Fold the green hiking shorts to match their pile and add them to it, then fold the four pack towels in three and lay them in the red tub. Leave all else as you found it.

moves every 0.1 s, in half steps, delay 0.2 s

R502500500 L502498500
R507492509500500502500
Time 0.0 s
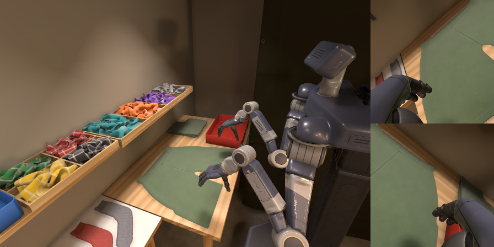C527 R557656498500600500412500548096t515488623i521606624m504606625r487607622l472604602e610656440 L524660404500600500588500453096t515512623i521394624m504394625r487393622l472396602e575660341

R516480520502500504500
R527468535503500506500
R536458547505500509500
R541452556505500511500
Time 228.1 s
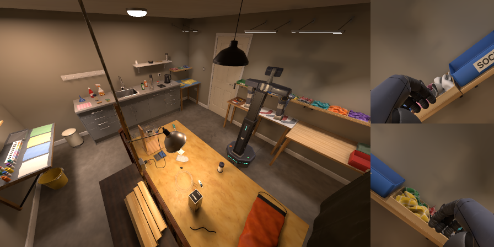C538 R905724680546581537562441552055t515512624i521582625m504582625r488583622l472585609e835755603 L835724765546581537438559449056t515489625i521417625m504418625r487417622l473415609e762757695

B500465500
B500461500
B500456501
B499452501
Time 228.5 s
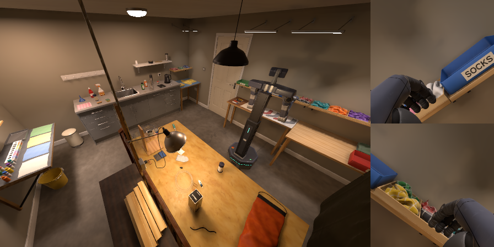C538 R914724668546581537562441552055t515512624i521582625m504582625r488583622l472585609e844755592 L844724754546581537437559449056t515489625i521417625m504418625r487417622l473415609e771757683

B499448500
B500445499
B500442500
B499439500
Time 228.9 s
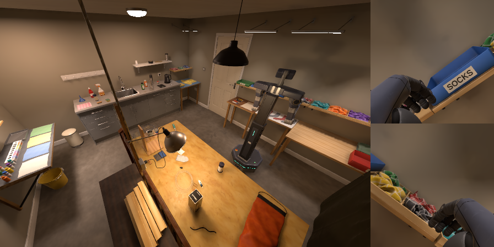C538 R928724652546581537562441552055t515512624i521582625m504582625r488583622l472585609e858755574 L858724737546581537437559449056t515489625i521417625m504418625r487417622l473415609e786757665

B499437500
B500436500
B500434500
B500433500
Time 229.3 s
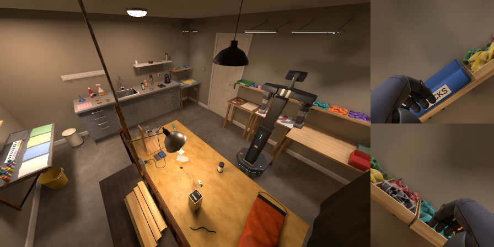C538 R945724630546581537562441552055t515512624i521582625m504582625r488583622l472585609e876755552 L875724715545581537437559449056t515489625i521417625m504418625r487417622l473415609e803757643

B500434501
B499434501
B499435500
B500436500
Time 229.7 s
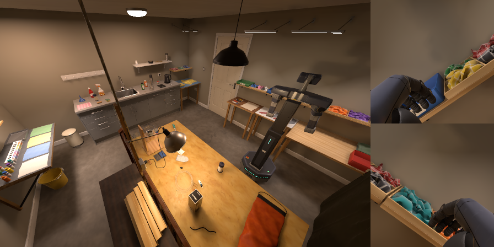C538 R964724607545581537562441552055t515512624i521582625m504582625r488583622l472585609e895755529 L894724692545581538437559449056t515489625i521417625m504418625r487417622l473415609e822757620

B500438500
B499440500
B499444500
B500447500
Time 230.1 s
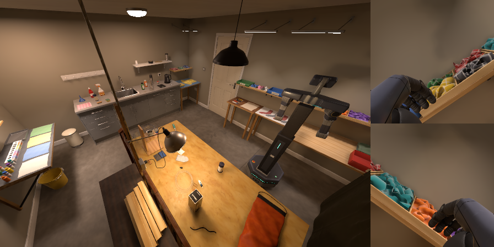C538 R982724585545581537562441552055t515512624i521582625m504582625r488583622l472585609e912755507 L912724670545581538437559449056t515489625i521417625m504418625r487417622l473415609e840757599

B500450500
B500454500
B500459500
B500464500
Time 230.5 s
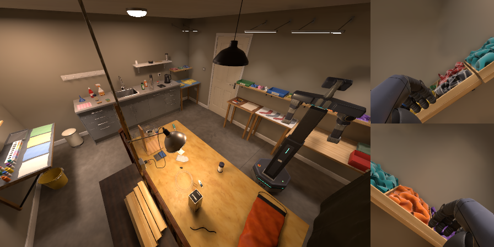C538 R997724567545581537562441552055t515512624i521582625m504582625r488583622l472585609e927755490 L927724652545581538437559449056t515489625i521417625m504418625r487417622l473415609e854757581

B499469500
B499474500
B500479500
B500485500
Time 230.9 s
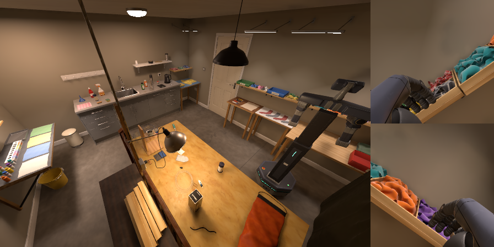C538 R999724554545581537562441552055t515512624i521582625m504582625r488583622l472585609e936755479 L937724640545581538437559449056t515489625i521417625m504418625r487417622l473415609e863757570

B500491500
hold
hold
hold
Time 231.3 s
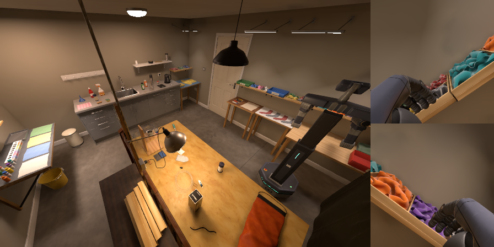C538 R999724550545581537562441552055t515512624i521582625m504582625r488583622l472585609e939755475 L940724635545581538437559449056t515489625i521417625m504418625r487417622l473415609e866757566

hold
hold
hold
hold
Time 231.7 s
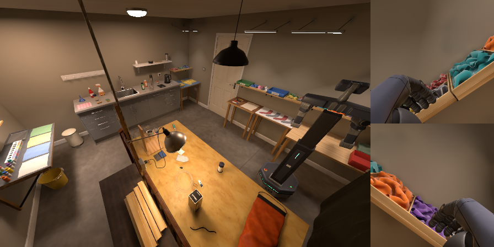C538 R999724551546581537562441552055t515512624i521582625m504582625r488583622l472585609e938755476 L940724636545581537438559449056t515489625i521417625m504418625r487417622l473415609e866757567

hold
hold
R494490511496496502500t500504500i500496500m500496500r500496500l500496500 L501492506497500503500t500496500i500504500m500504500r500504500l500505500
R489480526493490503500t500505500i500495500m500495500r500495500 L507482510496502506500i500505500m500505500r500505500l500506500
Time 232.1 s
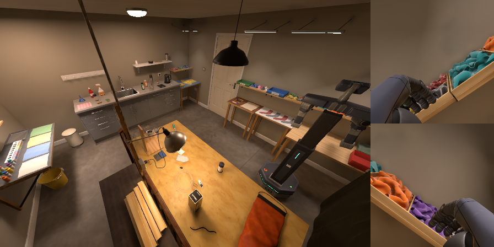C538 R999724550545581537562441552055t515512624i521582625m504582625r488583622l472585609e939755476 L940724635545581538437559449056t515489625i521417625m504418625r487417622l473415609e866757567

R489474540488484507500t500505500i500495500m500495500r500495500l500496500 L513474516493504509500t500496500i500505500m500505500r500505500l500505500
R486468549485480511500t500504500i500495500m500496500r500495500l500496500 L516470522490504513500t500496500i500505500m500505500r500505500l500504500
R485462556482478510500t500503500i500498500m500499500l500496500 L517464525489504515500t500496500
R481458562482478510500t501517497i500491499m500495499 L515462526489504515500m500501500
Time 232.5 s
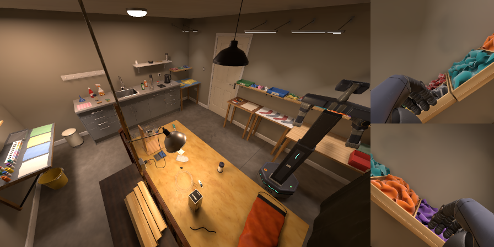C538 R999720557539585535559448561045t515516624i521577625m504577625r488578622l473580609e961747475 L942720638541585533433553448047t515485625i521422625m504423625r487422622l473421609e881753575

R477456564482476510500t500504500i500497500m500498500 L515460526489504515500t501484497i500508499m500504499
R475454565482476510500t500498500i500501500m500499500 L514458527489504515500t500495499i500503500m500502500
R477454564481476510500t499492501 L515458526489504515500t499502500i500499500m500500501
R479456563481476512500 L517460525489504515500m500498500
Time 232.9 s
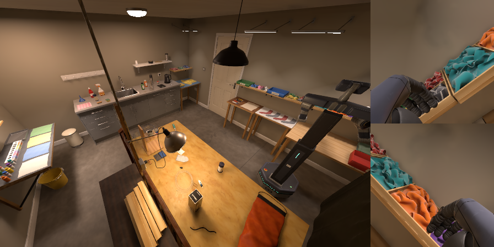C538 R999711571526592528550462578031t516526624i521571625m504573625r488575622l473577609e984730486 L946712644531592524426540446031t516475624i521429625m504427625r487425622l473423609e898742589

R481458562483476511500e538420564 L518460527489504515500
R479458563482476510500 L518460527489504515500
R479456563482476510500 L517460525489506515500
R479458563482476510500 L517462525489506515500
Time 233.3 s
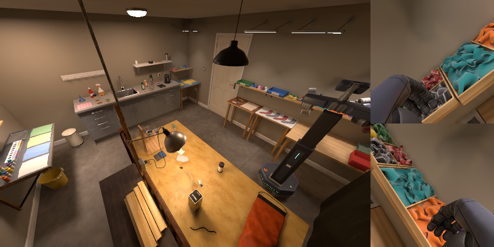C538 R999702585513598517537479590040t515519624i521575625m504574625r488575622l473577609e993711501 L950704650520597515420525445039t515480624i521426625m504426625r487425622l473423609e908727600

R480460561484478509500 L515464524490504513500
R481464554487482510500 L513466521492502512500
R485472541490486507500 L511472517493502509500
R488478529493488503500 L508480509494502507500
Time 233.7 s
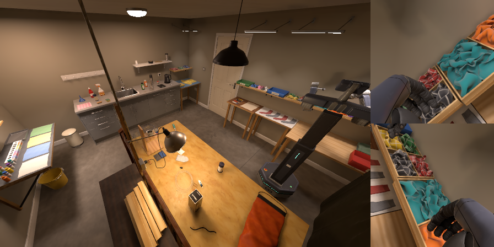C538 R995693599504600505522494597040t515519624i521575625m504574625r488575622l473577609e992696517 L954696656509599506416511447039t515480624i521426625m504426625r487425622l473423609e913713608

R495486513496494502500 L503488503
R498496501
hold
hold
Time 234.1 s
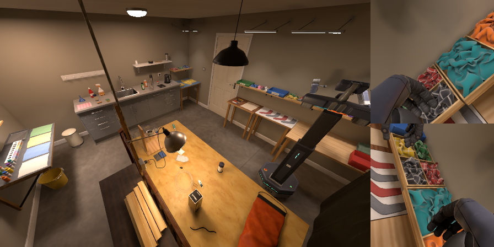C538 R993690605500600500515500599040t515519624i521575625m504574625r488575622l473577609e990690522 L955693658504600502415505448039t515480624i521426625m504426625r487425622l473423609e913708610

hold
hold
R498500496 L498498496
R500500496
hold
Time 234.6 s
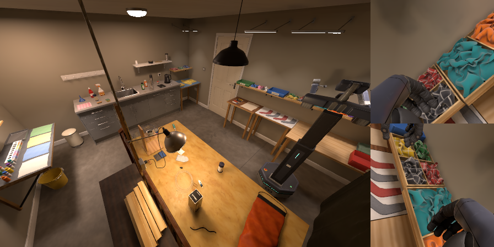C538 R993690605501600500515500599040t515519624i521575625m504574625r488575622l473577609e990691522 L955693658505600502415505448039t515480624i521426625m504426625r487425622l473423609e913708610

R498498496
L498500496
hold
B503499500
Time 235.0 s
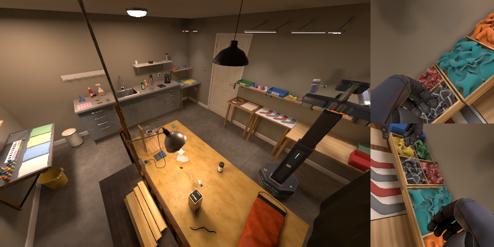C538 R993690604500600500515500599040t515519624i521575625m504574625r488575622l473577609e991691521 L955692658505600503415505448039t515480624i521426625m504426625r487425622l473423609e913708610

B511495499
B521491497
B531487496
B537484495
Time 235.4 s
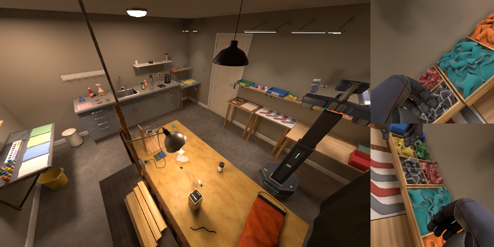C538 R995689605501600500515500599040t515519624i521575625m504574625r488575622l473577609e995691523 L957692658505600503415506448039t515480624i521426625m504426625r487425622l473423609e919708611

B540482495
B538483495
L491494493 B533485496
B524489497
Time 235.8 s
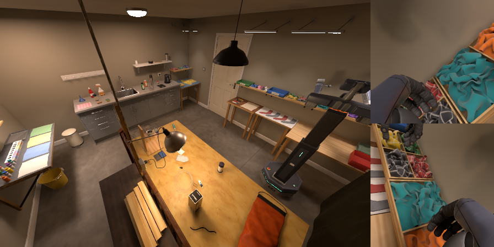C538 R999691609500600500517500599040t515519624i521575625m504574625r488575622l473577609e999691526 L980693663505600502414505449039t515480624i521426625m504426625r487425622l473423609e938708616

B513494498
hold
hold
hold
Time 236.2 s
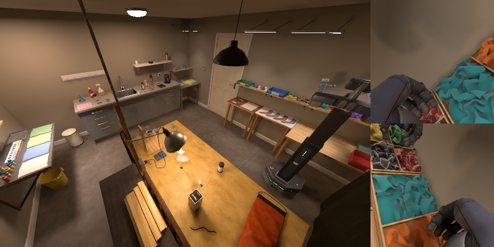C538 R999690609500600500518500598040t515519624i521575625m504574625r488575622l473577609e999691526 L991693664505600502414505450039t515480624i521426625m504426625r487425622l473423609e946708617

hold
hold
hold
hold
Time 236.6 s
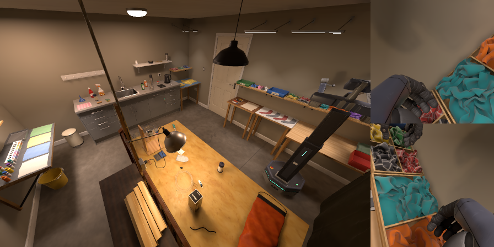C538 R999690609501600500518500598040t515519624i521575625m504574625r488575622l473577609e999691527 L988692664505600502414506450039t515480624i521426625m504426625r487425622l473423609e946708617

hold
hold
hold
Lt500501500i500498500
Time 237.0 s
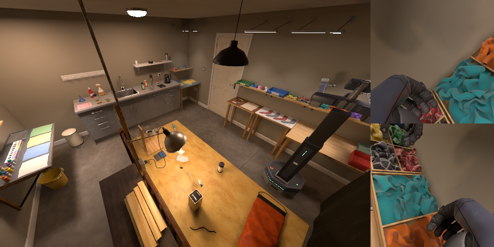C538 R999690609500600500518500598040t515519624i521575625m504574625r488575622l473577609e999691527 L989693664505600502414505450039t515480624i521426625m504426625r487425622l473423609e946708617

Lt500507501i500491502m500496501r500505498l500501500
Lt500518502i501484502m501486502r501522488l502513497
Lt500526500i502475500m502476502r502533467l506532484
Lt500524497i502478497m502474499r502527452l506536462
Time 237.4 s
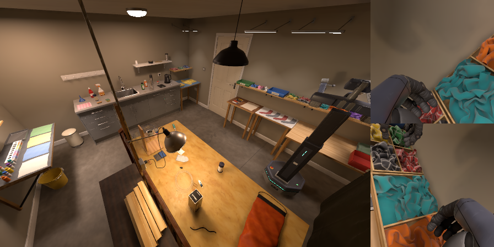C538 R999690610501600500518500598040t515519624i521575625m504574625r488575622l473577609e999691527 L989693664505600502414505450048t515485625i521420627m504423625r487429620l473424609e946708617

Li502486497m501482498r501512460l503523459
Ll500504471
Ll500499487
Lr501500498l500499496
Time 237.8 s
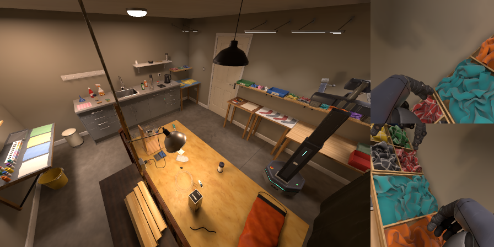C538 R999690609501600500518500598040t515519624i521575625m504574625r488575622l473577609e999691527 L989693664505600502414505450096t515511623i523397625m506395625r490460570l478463568e946708617

Ll501500498
Lr500499499
Ll501500499
hold
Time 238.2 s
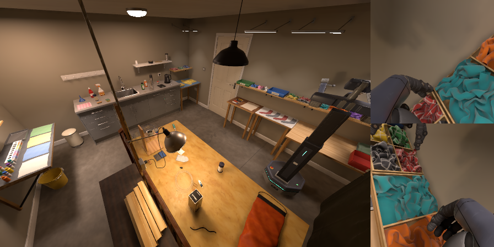C538 R999690610501600500518500598040t515519624i521575625m504574625r488575622l473577609e999691527 L989693664505600502414505450096t515512623i524394624m506394625r490460566l479461560e946708617

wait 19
L499504498t500489502i500505501m500505500
L499510498500498500500t500482502i500512501m500512500
L499516498i500512500m500512500
L499520498500498500500t500489500i500508499m500512500
L499524498499498503500t500489499i500509499m500512500
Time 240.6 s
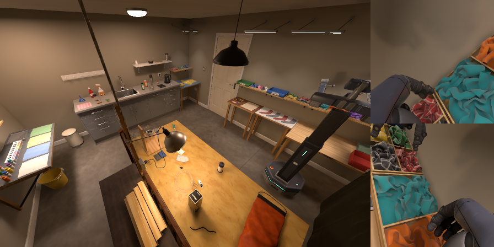C538 R999690610501600500518500598040t515519624i521575625m504574625r488575622l473577609e999691527 L989694664505600502414505449081t515499625i524404627m506402625r490460566l479461560e946710617

L499526498499496503500t500487500i500512500m500512500
L500528500t500486500i500512500m500512500
L500526500500498500500t500490500i500512500m500512500
L499526498500496500500t500491500i500512500m500512500
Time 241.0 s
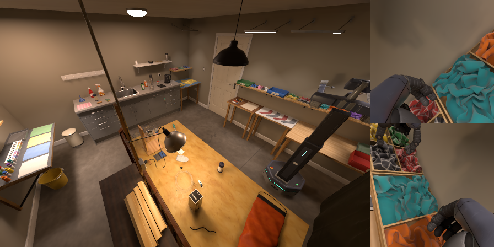C538 R999690610501600500518500598040t515519624i521575625m504574625r488575622l473577609e999691527 L990700664504600502415504447052t515485624i524417625m506417625r490460566l479461560e944714615

L499524498500496500500t500497500
L500526500t501491498i499505499m500505499r500500499l500500499
L500526500498496501500t500499500i500503500m500503500r500500501
L500526500t501491498i500505499m500505499r500500499
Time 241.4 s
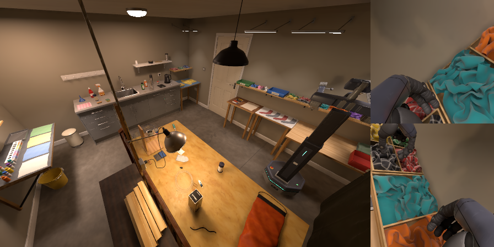C538 R999690609501600500518500598040t515519624i521575625m504574625r488575622l473577609e999691527 L990706665503600502416504445030t515475624i524430625m506430625r490460566l479461560e943718613

L500526500501496502500t502477492i499513497m500512496r500500498l500500498
L499526498t500498500i500501500m500501500r500500501l500500501
L501524497500498500500t501491497i499505499m500506498r500500499l500500499
L499526498498496501500t499515505i501494502m500494503r500500501l500500501
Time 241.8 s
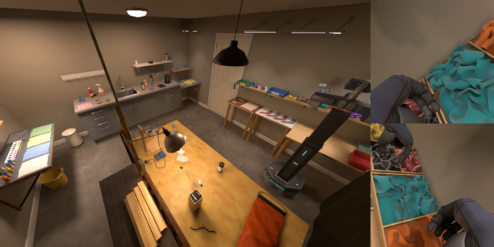C538 R999690610501600500518500598040t515519624i521575625m504574625r488575622l473577609e999691527 L990712665502600501418502443004t516459620i523440623m506439623r490460564l479461558e942722611

L500526500t499511503r500500501
L500526500500498500500
L499526498500496500500
L499526498501496502500
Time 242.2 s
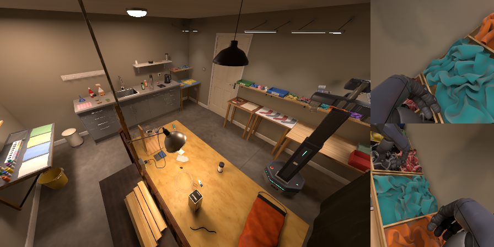C538 R999690609501600500518500598040t515519624i521575625m504574625r488575622l473577609e999691527 L991718665502600500419502441020t515470624i524435625m506434625r490460566l478461559e940726610

L500526500501498502500
L502524499498498501500
L500522500498496501500
L499516498
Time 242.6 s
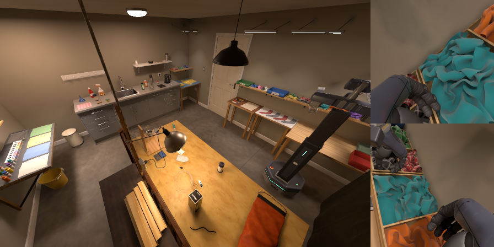C538 R999690609501600500518500598040t515519624i521575625m504574625r488575622l473577609e999691527 L991725666501600500421501439023t515473624i524434625m506434626r490460566l478461559e938729608

L499512498
L499506498
hold
hold
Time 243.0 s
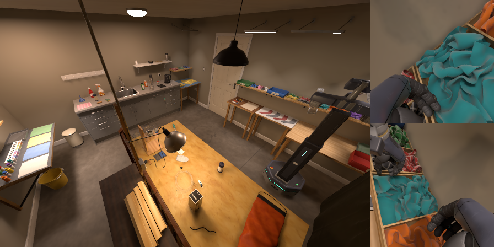C538 R999690610501600500518500598040t515519624i521575625m504574625r488575622l473577609e999691527 L991728666500600500421500438023t515473624i524434625m506434626r490460566l478461559e937730607

L498502496
L499508498
L499514498
L499518498
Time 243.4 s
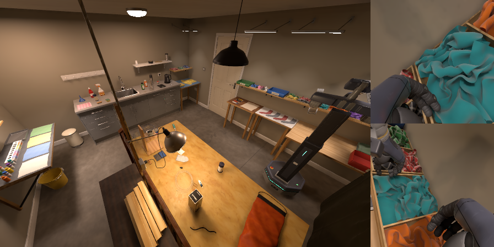C538 R999690609501600500518500598040t515519624i521575625m504574625r488575622l473577609e999691527 L991729666500600500421500438023t515473624i524434625m506434626r490460566l478461559e937731606

L499518498
L499518498
L501514497
L501510497
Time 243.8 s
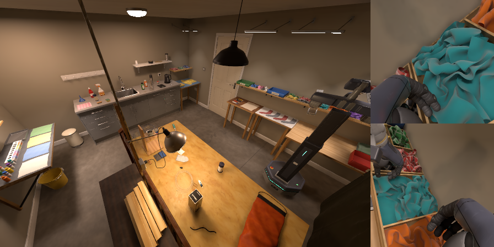C538 R999690610501600500518500598040t515519624i521575625m504574625r488575622l473577609e999691527 L992734666500600500421500438023t515473624i524434625m506434626r490460566l478461559e936733605

L499506498
hold
hold
hold
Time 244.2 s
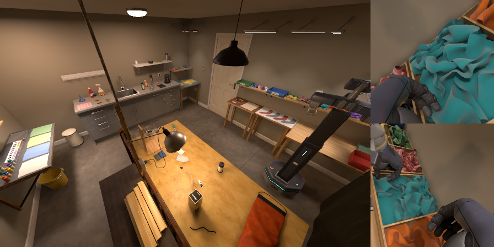C538 R999690609501600500518500598040t515519624i521575625m504574625r488575622l473577609e999691527 L992735666500600500421500438023t515473624i524434625m506434626r490460566l478461559e935734605

L497504497
L497512497
L499514498
L499512498
L497508499
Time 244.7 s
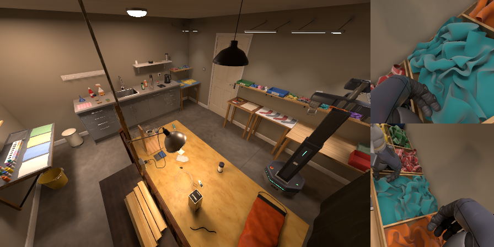C538 R999690609501600500518500598040t515519624i521575625m504574625r488575622l473577609e999691527 L992738666500600500421500438023t515473624i524434625m506434626r490460566l478461559e934735604

hold
hold
hold
L496498495t500494500i500505500m500506500
L495498493
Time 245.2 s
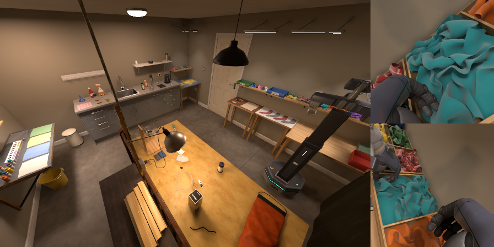C538 R999690609501600500518500598040t515519624i521575625m504574625r488575622l473577609e999691527 L992739666500600500421500438023t515473624i524434625m506434626r490460566l478461559e934736604

L495500493i500505500m500506500
L493500494t500495500i500505500m500506500
L493498494t500496500i500505500m500506500
L494498496t500495500i500506500m500506500
